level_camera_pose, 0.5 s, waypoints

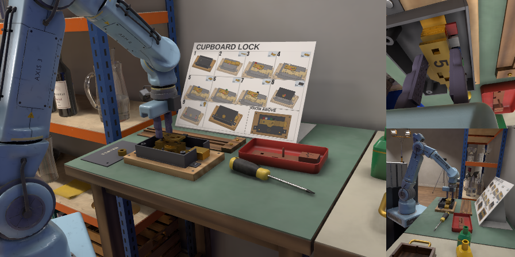R -90 300 895, 0 100 1, 58 -1 82, 29. Base. Camera 375, -2 32 95, 100 7 0
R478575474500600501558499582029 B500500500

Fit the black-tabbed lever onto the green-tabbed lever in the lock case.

R477576473500600500558500582000
